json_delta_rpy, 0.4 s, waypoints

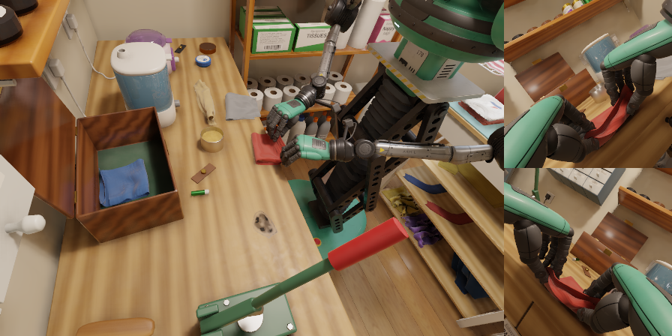R 357 -32 38, 47 27 -84, 79 30 54, 3, tips 15 35 125, 22 54 127, 4 52 126, -13 48 122, -28 50 109. L 353 50 38, 47 -28 -84, -79 29 -54, 0, tips 16 -37 126, 23 -52 126, 4 -50 126, -13 -47 122, -28 -48 109. Base. Camera 649 510 614, -24 -58 -78, -96 27 10

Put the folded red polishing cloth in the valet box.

{"right": {"position": {"x": 26.8, "y": -3.8, "z": 56.9}, "rotation": {"roll": -0.2, "pitch": 11.2, "yaw": -0.3}, "grip": 0.00, "thumb": {"thumb_x": 2.9, "thumb_y": 32.3, "thumb_z": -14.4}, "index": {"index_x": -2.3, "index_y": -20.2, "index_z": -8.4}, "middle": {"middle_x": 0.3, "middle_y": -7.9, "middle_z": -4.0}, "ring": {"ring_x": 0.1, "ring_y": 0.0, "ring_z": -0.6}, "little": {"little_x": 0.0, "little_y": -0.1, "little_z": 0.0}}, "left": {"position": {"x": 25.8, "y": 4.8, "z": 57.8}, "rotation": {"roll": 0.5, "pitch": 11.2, "yaw": 0.2}, "thumb": {"thumb_x": 2.6, "thumb_y": -33.8, "thumb_z": -15.0}, "index": {"index_x": -4.8, "index_y": 20.1, "index_z": -9.1}, "middle": {"middle_x": 1.4, "middle_y": 11.0, "middle_z": -5.0}, "ring": {"ring_x": 0.0, "ring_y": -0.4, "ring_z": -0.4}, "little": {"little_x": 0.1, "little_y": -0.7, "little_z": 0.0}}, "base": {"forward": 0.1, "left": 0.0, "turn_left": 0.0}}
